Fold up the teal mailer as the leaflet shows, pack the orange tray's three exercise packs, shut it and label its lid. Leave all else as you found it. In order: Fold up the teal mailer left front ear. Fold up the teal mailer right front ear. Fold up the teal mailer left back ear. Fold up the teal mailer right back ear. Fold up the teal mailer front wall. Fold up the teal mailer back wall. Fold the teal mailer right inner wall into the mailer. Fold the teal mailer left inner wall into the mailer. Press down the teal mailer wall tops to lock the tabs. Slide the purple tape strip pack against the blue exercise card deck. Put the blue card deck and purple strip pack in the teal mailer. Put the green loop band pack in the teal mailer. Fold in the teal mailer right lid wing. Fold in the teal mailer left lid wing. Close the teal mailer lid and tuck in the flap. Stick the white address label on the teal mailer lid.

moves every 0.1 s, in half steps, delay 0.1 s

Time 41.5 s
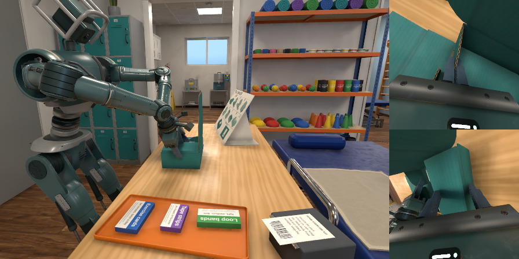C514 R490578467525583549493552415063e424505391 L503589519566574511517500401003e462506574

R504534520470500503500
R507534509470500503493
R516538502470502499500
R522540502469502493493e540488554
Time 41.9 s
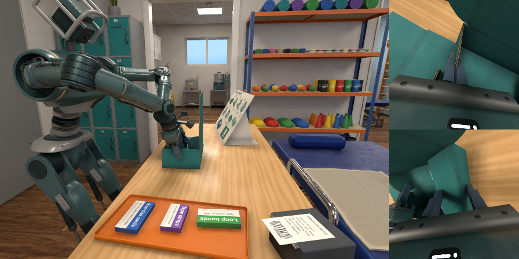C514 R491583469524593529491532406055e433500400 L503589519566574511517500401003e462506574

R522538496468504487500
R519536494468504481493
R517536488468502479500 L502524500500502500500
R513530489474500483493
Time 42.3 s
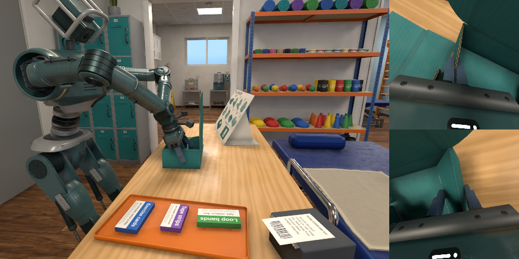C514 R494588467534594505491508401042e440497410 L503589519566574512517500402003e462505573

R508518483487500489500
R504510483496500496493e495512490
R502510478
R502508478498502500493
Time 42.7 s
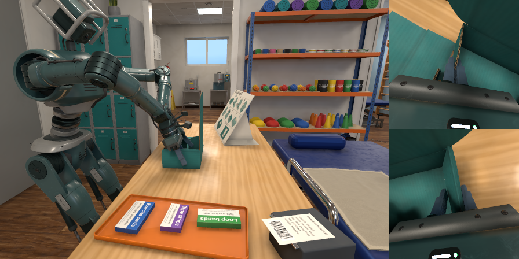C514 R495591466541591497492500400030e442499414 L503589519566574511517500402003e462506574

hold
R504506485498502500493
R504512485
R505514487498500502493
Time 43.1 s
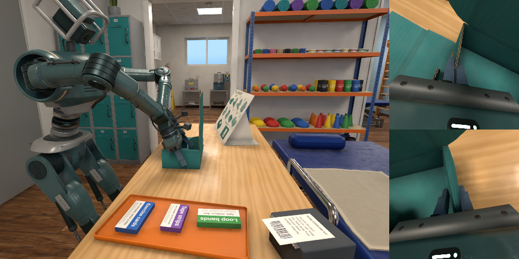C514 R494592464541591497492501400022e441500412 L503589519566575511517500401003e462506574

hold
R505512491498502502493
R505510493498502500500
R506510495498500500494
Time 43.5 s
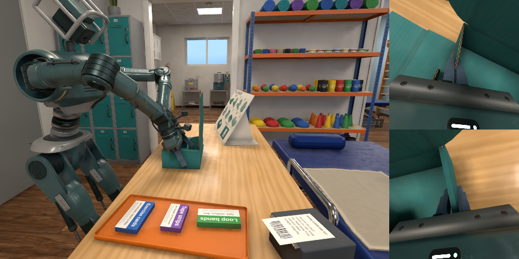C514 R494593464540591497491500400015e441500412 L503589519566575511517500401003e462506574

hold
R506508497500500502495
hold
hold
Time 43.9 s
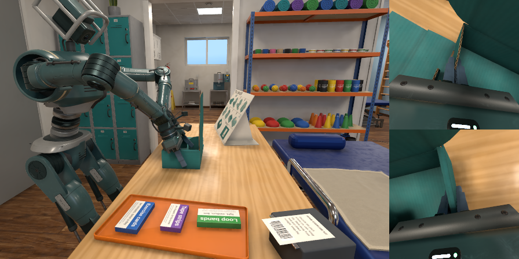C514 R494593463540591496491500400011e441500412 L503589519566575511517500401003e462506574

R506508499500500500500
R506508499500500500496
hold
R506508501500500500497
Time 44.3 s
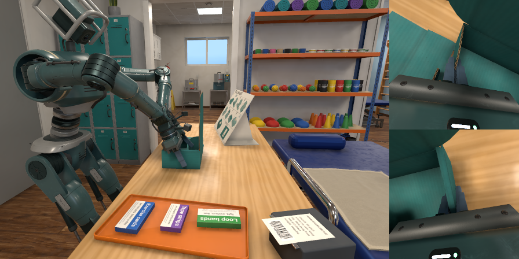C514 R494593463540591496491500400009e441500412 L503589519566575511517500401003e462506574

R506508501500500500497
R506508501500500500497
hold
hold
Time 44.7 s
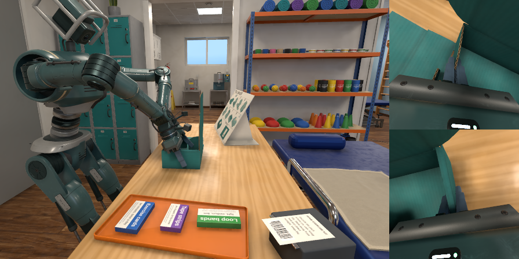C514 R494593463541591496491499400009e441500412 L503589519566575511517500401003e462506574

hold
L500524504500500498518
hold
hold
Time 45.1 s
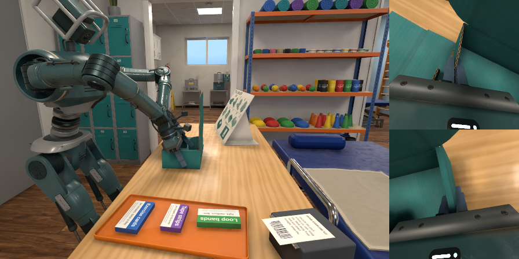C514 R495593463541591496491499400009e441500412 L503590519566575511517500401008e462506574

L502520504500500498500
R504506502502500500497
hold
L504496504
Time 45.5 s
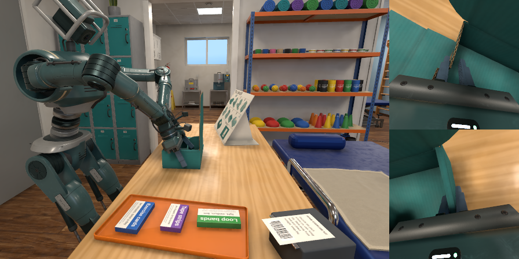C514 R495593463541591496491500400009e441500412 L502590519564576511516501401021e462506574

L504456504e499472512
R502506500 L506420515498500496500e494444535
L502408538498502502500e486432556
L499436570499506512500e473440585
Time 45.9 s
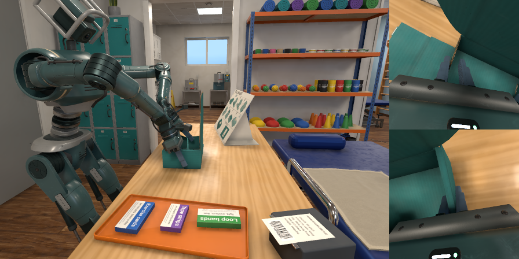C514 R495593463541591496491500400009e441500412 L503579521565575510516500401021e461500577

L500468597500512522500
L498496611499514528492e448488620
L498504615499514530500e442506615
L498506613499514530500
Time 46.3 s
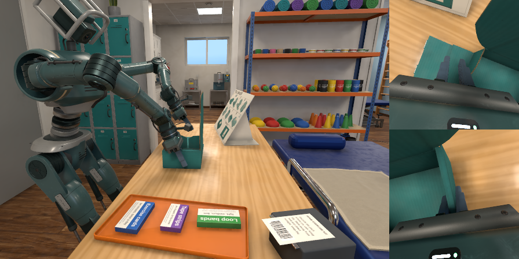C514 R495593463541591496491500400009e441500412 L502573542552585505508501400016e453491598

L497508609499514530496e440512583
L496524595499514530500e454524559
L496550573499514530497
L496568543501514526500
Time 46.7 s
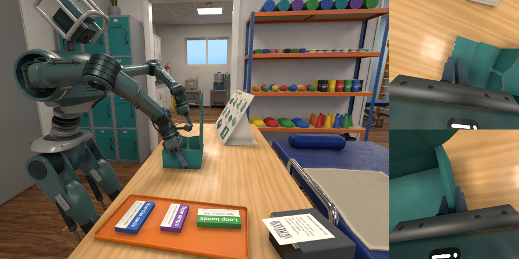C514 R495593463541591496491500400009e441500412 L501577563533595500498500400003e441494616

L496574519502510518500
L496566504501506510500
L498554500
L499536492
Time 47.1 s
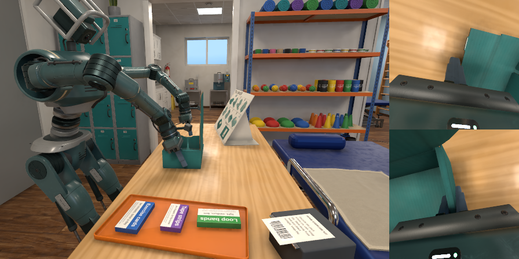C514 R495593463541591496491500400009e441500412 L500591567521598498491500400000e442500615

L499516476
L499496472496500500508
L500478480486500501500
L498466482476502503516e480492522
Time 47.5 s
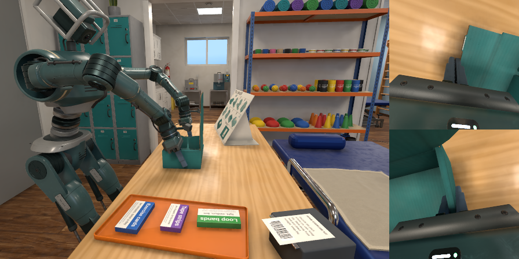C514 R495593463541591496491499400009e441500412 L500593564521598497492498400005e444503613

L498460480470502503500e473490529
L497458472468502503519
L497456470470500503500
L496454462470500503520
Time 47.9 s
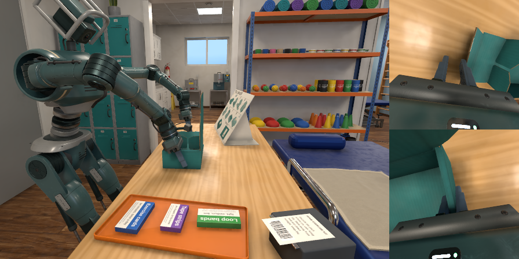C514 R495593463541591496491500400009e441500412 L499584560519595477492478403031e440501618

L497456456470500503500
L496462448470500503517
L496468440472500503500
L493476434474500503513e506506495
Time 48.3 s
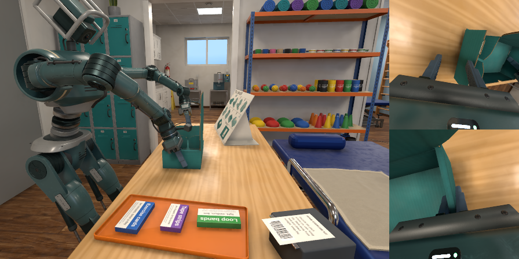C514 R495593463541591496491500400009e441500412 L499576551517589458492458409057e437502621

L493482430476500501500e513506489
L493492430480500500504e518506482
L493502430486500501500
L495508430490500501500
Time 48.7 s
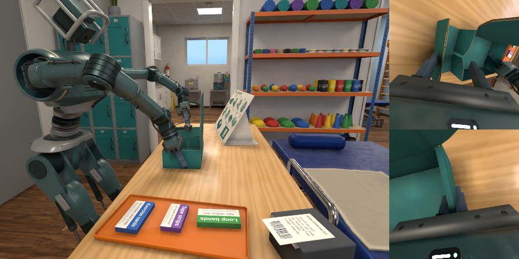C514 R495593463541591496491500400009e441500412 L497573537516582445493445417070e439503619

L493516436
L494520442500502500497
L495518448506502501500
L497518454512500501500
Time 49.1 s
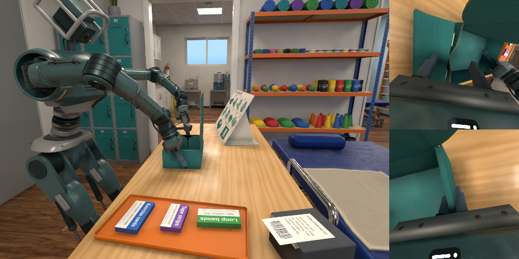C514 R495593463541591496491500400009e441500412 L496576524516581443492444418070e445505612

Re500504500 L498522458520500498500e538474444
L497528470526500497493
L498528484528500497493
L506530499530498495493
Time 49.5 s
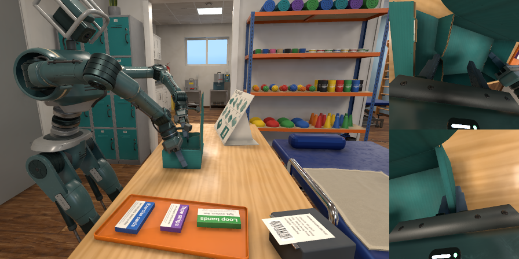C514 R495593463541591496491500400009e441500412 L495580517516588456492457410060e452501601

L517528506531498491500
L521528508533496484493
L519526508532496479500
L517526510531496475493
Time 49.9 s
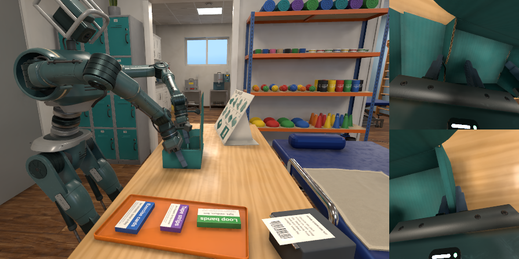C514 R495593463541591496491500400009e441500412 L498586517525594477491479403048e457498590

L513524513531498475500e513508454
L510518515524500479493e507516475
L506512515513500489500
L504506516504500498493
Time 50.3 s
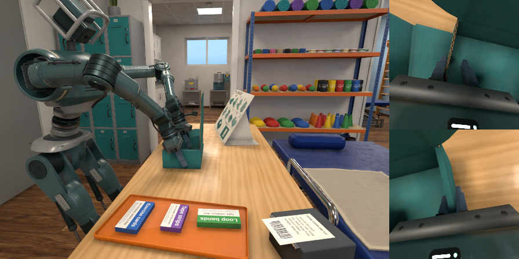C514 R495593463541591496491500400009e441500412 L501590520540591496491499400034e460499582

L502506516500500500500
L501504512500500500493
hold
L500504502500500500493
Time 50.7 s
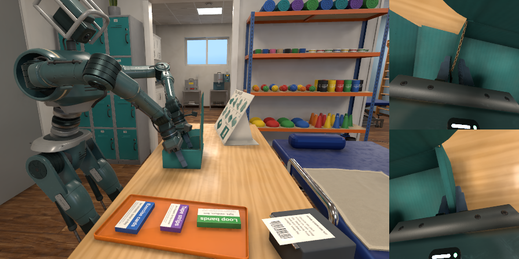C514 R495593463541591496491500400009e441500412 L501591523541591496491500400020e459499584

L500510502
L500512500500500500495
hold
L500502500500500500497
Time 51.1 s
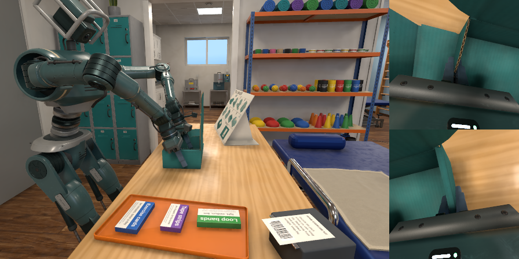C514 R495593463541591496491500400009e441500412 L501593523541591496491500400005e460500584

L500500500
hold
L500500500500500502517
hold
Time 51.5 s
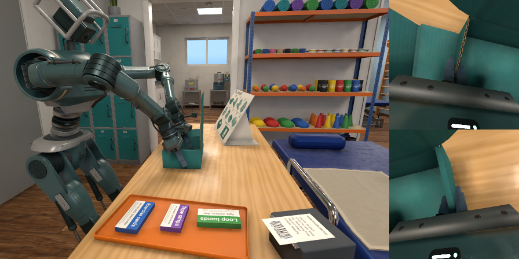C514 R495593463541591496491500400009e441500412 L501593523541591497491500400003e460501583

hold
hold
hold
hold
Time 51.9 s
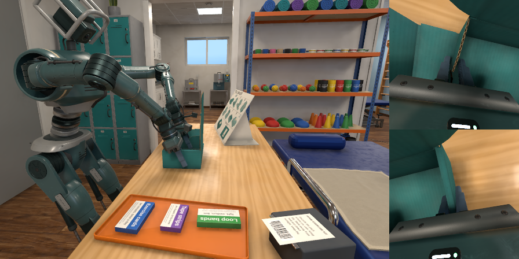C514 R495593463541591496491500400009e441500412 L501593523540591497491500400020e460500583

L502482500
L502448500
L502418500e490448519
L500404502e486440522
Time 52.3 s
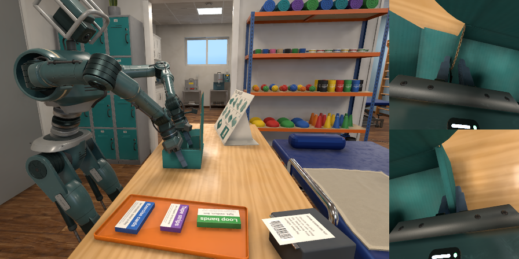C514 R495593463541591496491500400009e441500412 L501586523540591497491500400020e459498585

L500412516494500503503e478448541
L500426540485502510500e465464572
L499454564477502514500
L499480583476502517500
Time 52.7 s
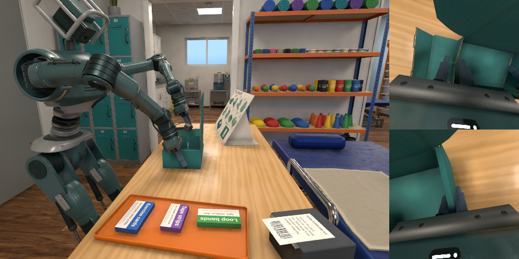C514 R495593463541591496491500400009e441500412 L501568528537593490490493401023e454487594

L500498591476502517503
L500506591474502517500
L500518574474502517500
L497538551476502517500
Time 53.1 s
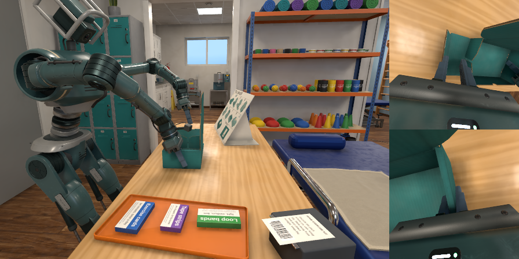C514 R495593463541591496491500400009e441500412 L500568547525593472491473404026e442492614

L496554523483502514500e493532511
L498558496491502507500e509522493
L498552482
L498542482
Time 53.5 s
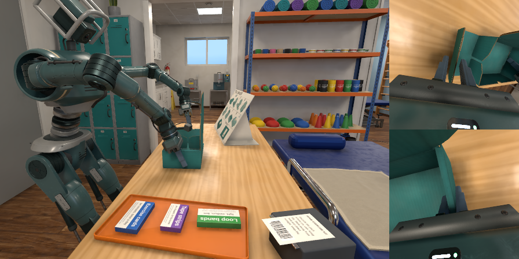C514 R495593463541591496491500400009e441500412 L499578550517590461492462408026e439499619

L499528490
L500514496
hold
hold
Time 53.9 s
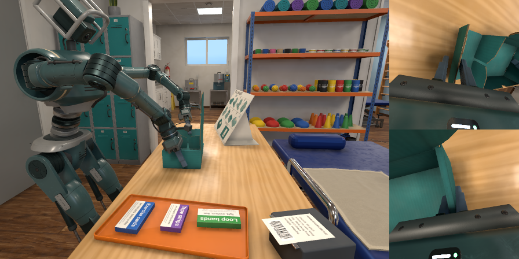C514 R495593463541591496491500400009e441500412 L499583548517591461492462408026e441501616

L500500500500500500496
hold
hold
L502500498500500500496
hold
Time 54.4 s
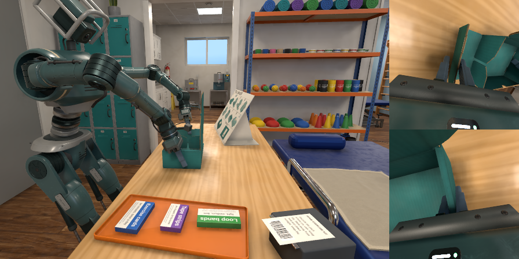C514 R495593463541591496491500400009e441500412 L499583548518591461492462408018e441501616

L502500500500500500496
hold
L500502500500500500496
hold
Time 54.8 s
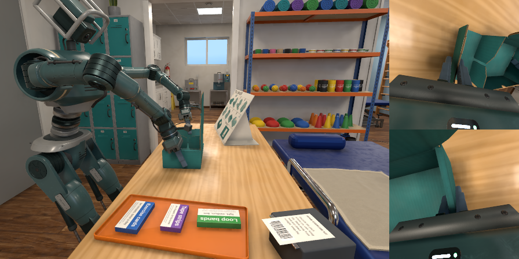C514 R495593463541591496491500400009e441500412 L499583548518590461492462408010e441501616

L500502500500500500497
L500500500
L500500500500500500497
hold
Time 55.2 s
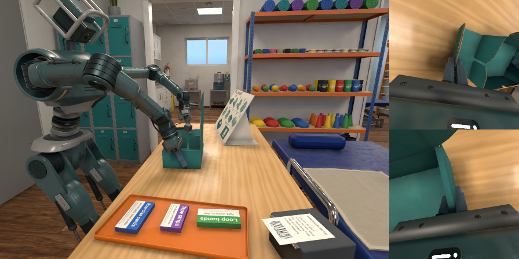C514 R495593463541591496491500400009e441500412 L499583548518590461492462408003e441501616

hold
L500492498502500500505
L500482496506500499500
L501472492512500499500
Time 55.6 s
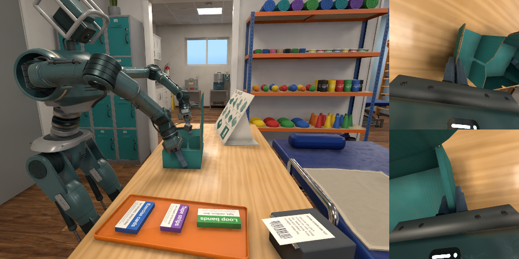C514 R495593463541591496491500400009e441500412 L499582548518591462493463407003e441501616

L501466486516500498500
L499460476524502497500
L497458468530502497500
L496458460532502497500e536448438
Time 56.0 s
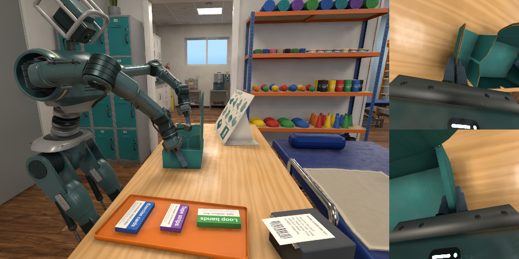C514 R495593463541591497491501400009e441500412 L499575545519595477492478403003e444495612

L495458452530502497500e536448426
L496464444532502497500
R500506496498500502500 L496470440534500496500
L495478436536500496500
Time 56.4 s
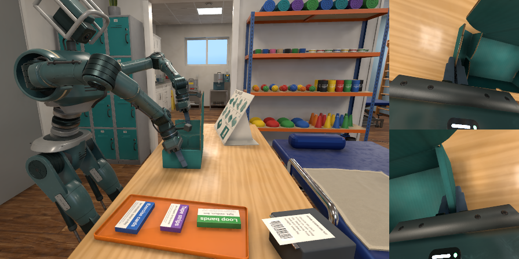C514 R495593463541591497491500400009e441500412 L498567535521598501492503400003e452484597

L495484434536502496500
L495492436534502496500
L496498444530502497500
L496500466518502498500
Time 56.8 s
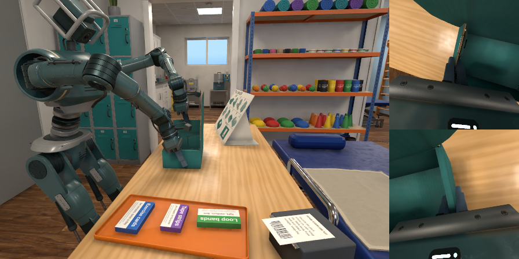C514 R495593463541591496491500400009e441500412 L497564523523594527493529405003e458480573

L499500486506502499528
hold
hold
hold
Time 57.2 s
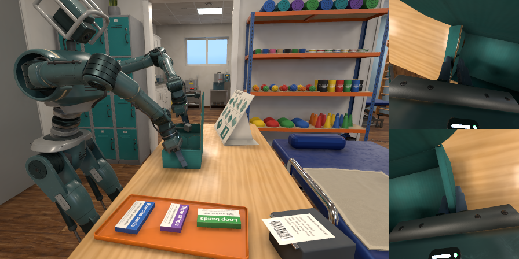C514 R495593463541591496491500400009e441500412 L496564520523592532492535407019e459481564

hold
hold
L502498504496500500500e497492508
L504478522480500502500e490480557
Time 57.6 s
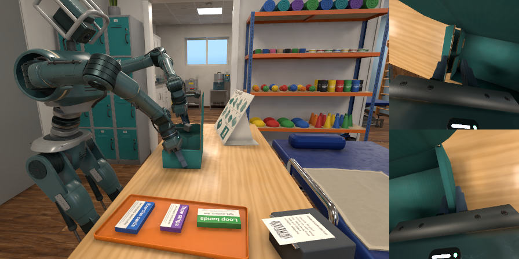C514 R495593463541591496492500400009e441500412 L496564520523592531492534406031e459481565

L505460544462500504500
R500506498 L505464568452500505500
L507484584452500505500
L510500589452500505500
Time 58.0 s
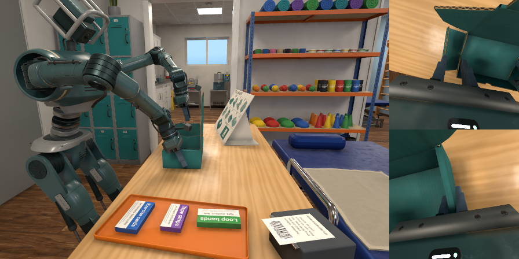C514 R495593463541591496491500400009e441500412 L497557530521598506491508401031e455478585

L509510588452498505500e434546634
L508526580452498505500e433556612
L507542566452500505500e437560589
L505552550452500505500e447564566
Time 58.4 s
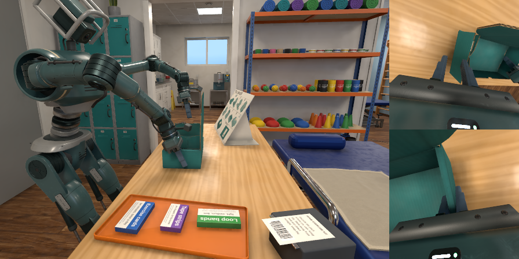C514 R495593463541591496491500400009e441500412 L499561548518594472492473404031e442488613

L506554534454500503500
L504546520454500503500
L503534514456500503500
L503518508472500503500
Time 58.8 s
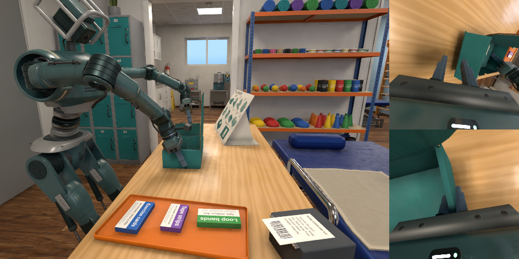C514 R495593463541591496491500400009e441500412 L499571554516580442493442419031e433501624

L502506502490500501500
hold
hold
hold
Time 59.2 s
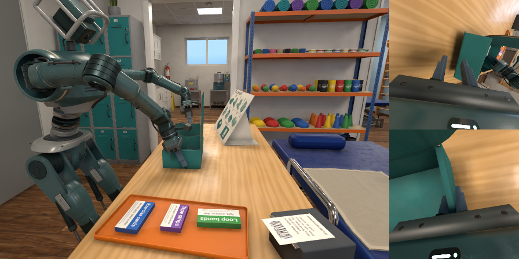C514 R495593463541591496491499400009e441500412 L500572555516575436494436424031e431506626

hold
hold
L500502498
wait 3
L499506494498500500521
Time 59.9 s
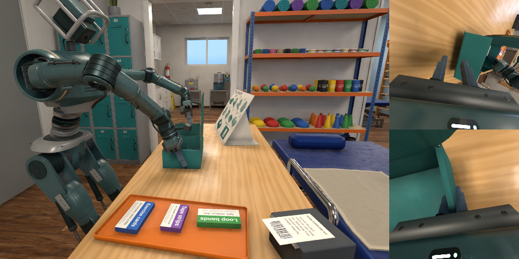C514 R495593463541591496491499400009e441500412 L499572555515575436494436424031e431506626

L499512490498500500540
L499516488498500500536
L499516488500500500530
L499518488498500500500
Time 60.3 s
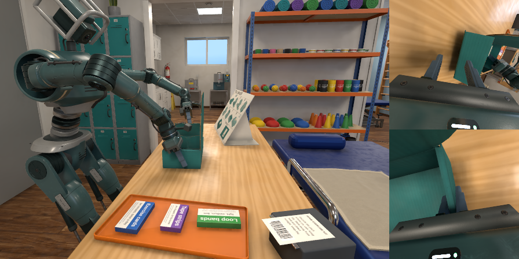C514 R495593463541591496491500400009e441500412 L499574553515574435494435424055e432507625

L499518486
L499510474
L498502460
L496496448e522490482
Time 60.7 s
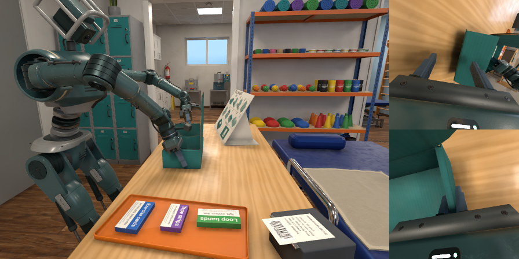C514 R495593463541591496491499400009e441500412 L499577549515574434494434425076e433508624

L494492442e528484477
L495492438
L493496436
L495500434
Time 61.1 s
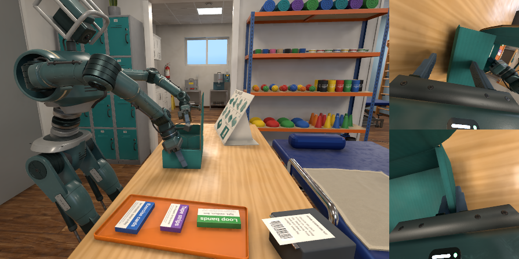C514 R495593463541591496492500400009e441500412 L498576538515574434494434425076e438506619

L495502434502500500493
L495506436510500499500
L494510440520500498493
L495518452532500499495
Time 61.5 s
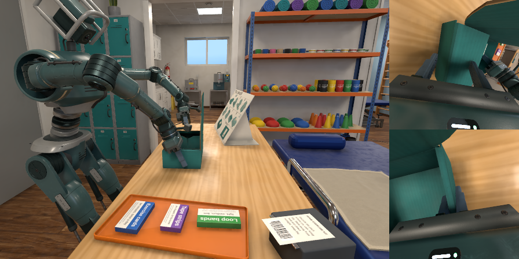C514 R495593463541591496492499400009e441500412 L497576524516575436494436423069e446503611

L496524464538500498492e544454421
L500526480536500496500e533480434
L501530488530500497493e525496447
R500506502 L507534493530500495500e521512454
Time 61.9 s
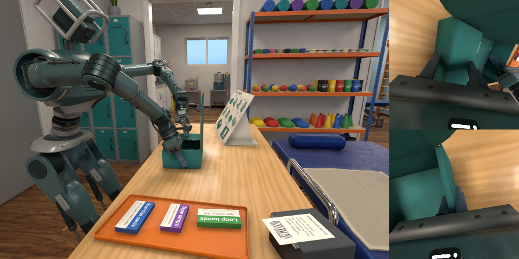C514 R495593463541591496491499400009e441500412 L496580517518589457493458410061e454494597

L515536494529498491493e519522456
L520538500529496485500e516528462
L518536502528496477493e514524462
L515532506528498475500e512518463
